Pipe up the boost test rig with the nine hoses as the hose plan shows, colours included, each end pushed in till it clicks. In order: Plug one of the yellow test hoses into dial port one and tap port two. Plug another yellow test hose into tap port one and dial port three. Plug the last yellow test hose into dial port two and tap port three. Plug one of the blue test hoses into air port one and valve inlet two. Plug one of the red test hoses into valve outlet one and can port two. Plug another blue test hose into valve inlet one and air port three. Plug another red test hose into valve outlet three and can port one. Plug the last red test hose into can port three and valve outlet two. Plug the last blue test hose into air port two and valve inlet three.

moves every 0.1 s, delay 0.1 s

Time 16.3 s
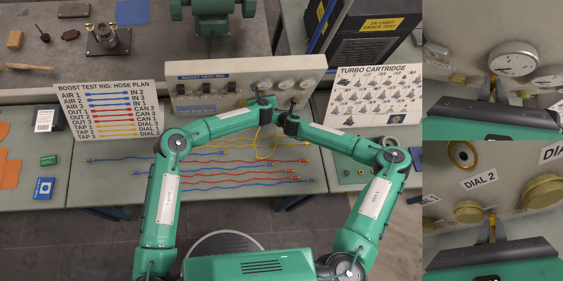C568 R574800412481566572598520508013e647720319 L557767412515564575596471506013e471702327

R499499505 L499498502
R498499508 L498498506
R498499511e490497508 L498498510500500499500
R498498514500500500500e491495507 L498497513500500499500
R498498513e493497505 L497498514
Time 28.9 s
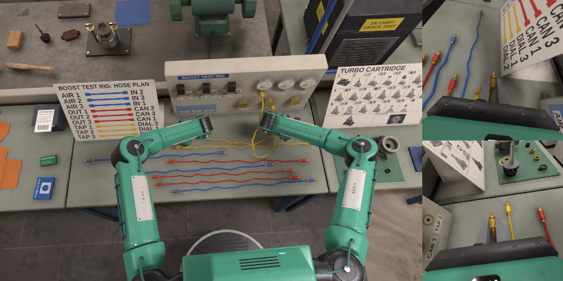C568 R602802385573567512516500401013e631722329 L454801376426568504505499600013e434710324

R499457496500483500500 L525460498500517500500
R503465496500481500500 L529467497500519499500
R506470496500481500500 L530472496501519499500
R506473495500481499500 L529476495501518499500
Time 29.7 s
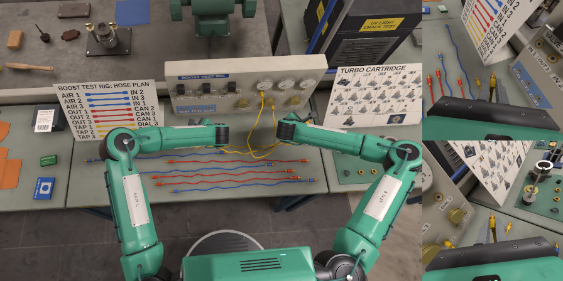C568 R604775382558566547562500422013e650706317 L476776374439568541552496585013e435692322

R504478496500481500500 L535482498501518499500
R503480497501481500500 L539486499501519499500
R503483498501481500500 L542490500501519499500
R502486499500481500500 L545494501501519499500
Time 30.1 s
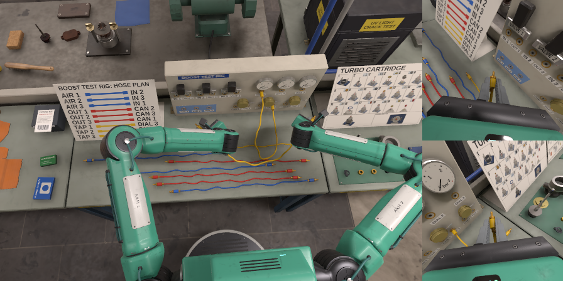C568 R606766381543566561582500443013e661702306 L492769374453568557574494567013e439686321

R502489500500481500500e520497474 L548498503501519499500
R501491501500480500500 L551501505501519498500
R500493502500480500500 L553504505502519498500
R499495503500481499500 L555508506502519498500
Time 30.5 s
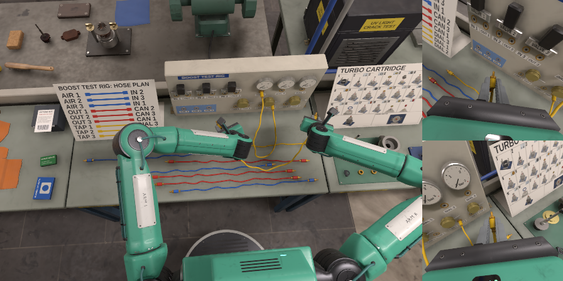C568 R607761382521566572596500472013e672701291 L516768376474568569591492541014e451687324

R499496506501482500500 L555513509501519499500
R497500511501484500500 L548520515501517499500e528519506
R494504517500486500500 L538529521501514499500e525526506
R490508523500490500500 L526537526501510499500e520531505
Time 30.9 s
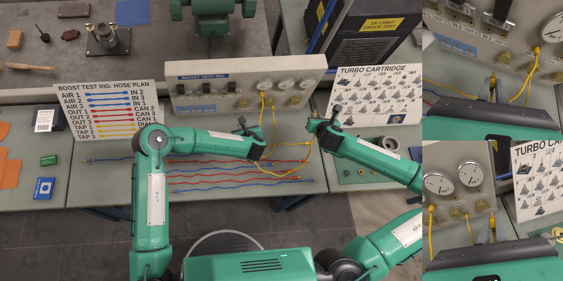C568 R607760385504566575600500494013e675702286 L536773380492567574598491519014e460691326

R489510527500494500500 L515541529500507499500
R489511527500497500500e485498524 L507540530500504499500
R490510525500498500500e485497523 L503536528501502499500
R493507520e487499519 L501525522
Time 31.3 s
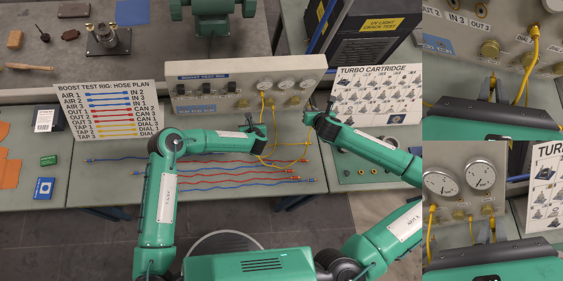C568 R603765396496566575600500505013e671702294 L544790392500567575599490508014e468705328

R496504516501499500500e489501515 L499514517
R497502515 L498506515500500500500
R498502514 L497503514
R498500509 L497501510
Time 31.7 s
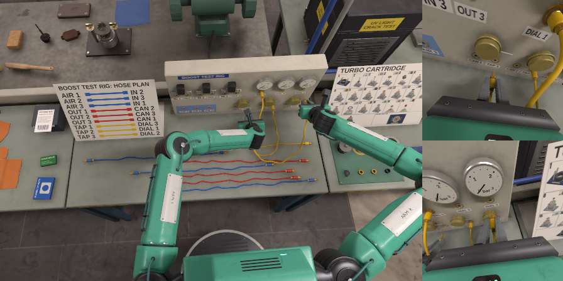C568 R601768404495566575600500507013e666702300 L545798401501566575599490507014e472713328

hold
R499498499
hold
L499498499
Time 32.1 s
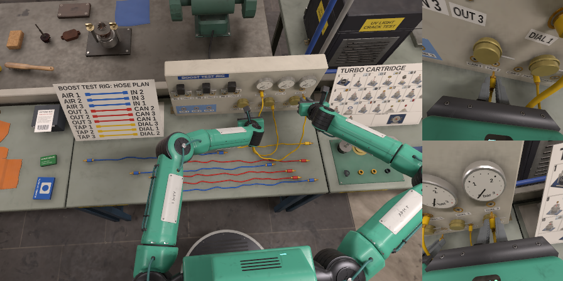C568 R601769407495566575600500507013e665702301 L545799404501566575599490507014e472714328

hold
hold
hold
hold
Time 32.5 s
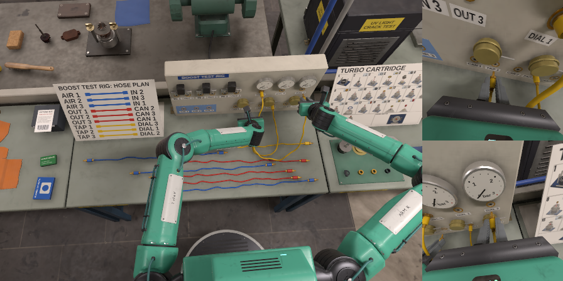C568 R601769407495566575600500507013e665702301 L545798404501566575599490507014e472714328

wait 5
R499498502500499500500 L499499503501501500500
R499498506 L499499507
R499498508 L499499508501501500500
R499498508 L499499506
